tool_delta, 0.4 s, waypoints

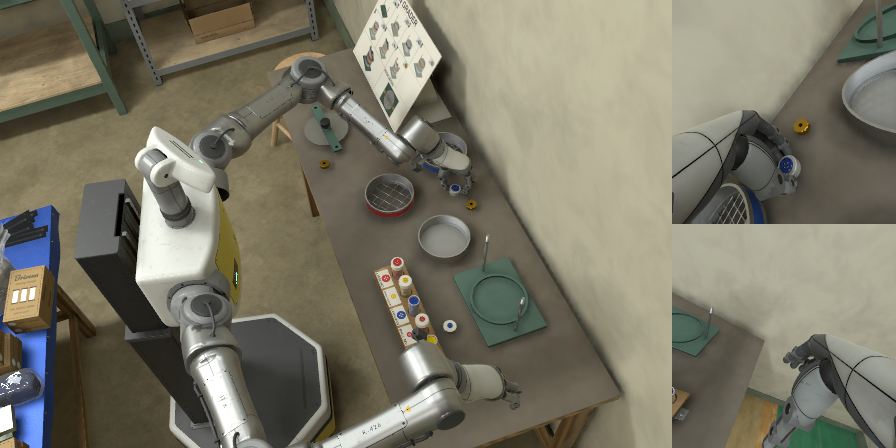R 146 1294 487, 0 100 0, 99 0 10, 104, tips 9 -10 133, 25 112 135, 7 113 135, -11 113 131. L 187 1578 1221, 0 100 0, -98 0 19, 28, tips 15 -28 135, 26 -72 136, 7 -72 136, -11 -43 71. Base. Camera 1597, -8 81 58, 99 10 0

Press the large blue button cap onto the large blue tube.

R500500500500500500500 L500500503500500500482t504461483i497518493m499517491r500500495 B500500500
